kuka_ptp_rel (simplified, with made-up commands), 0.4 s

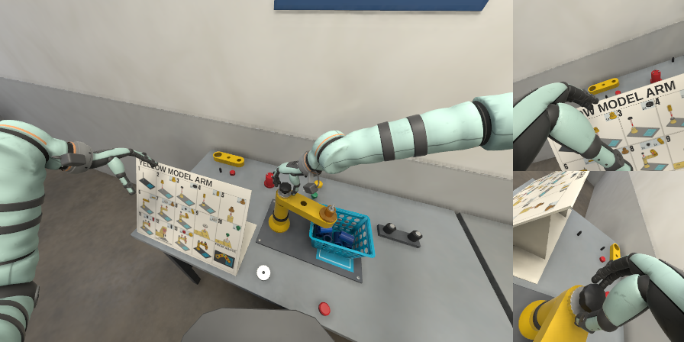R joints 111 58 -111 116 84 -33 51, 459 -76 229, -1 -2 -100, 67 75 -2, 45, tips 13 11 105, 20 68 106, 5 69 106. L joints 23 49 20 122 114 -121 75, 419 309 309, -3 -42 -91, -100 9 0, 81, tips 13 10 103, 18 -89 104, 3 -90 105. Torso joints 299. Base. Head 2 40. Camera 115 3 632, 72 2 -70, 3 -100 0

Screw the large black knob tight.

R: PTP_REL {A1 -15.14, A2 0.89, A3 18.84, A4 -10.87, A5 41.33, A6 -14.55, A7 -62.28}
R: GRIP(36.9)
R: SET_thumb({thumb_x 0.0, thumb_y 4.9, thumb_z 0.0})
R: SET_index({index_x 0.0, index_y -5.8, index_z 0.0})
R: SET_middle({middle_x 0.0, middle_y -5.9, middle_z 0.0})
L: PTP_REL {A1 0.13, A2 0.44, A3 0.18, A4 0.11, A5 0.46, A6 0.01, A7 0.30}
SET_torso({t1 -2.1})
